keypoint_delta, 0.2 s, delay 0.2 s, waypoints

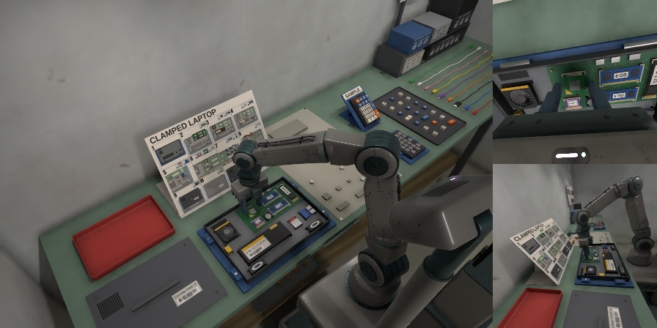R -1 931 681, 4 100 -8, 84 1 55, 47. Base. Camera 986, -1 73 68, 100 2 0

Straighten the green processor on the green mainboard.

R500513497501500503501499504 B500500501
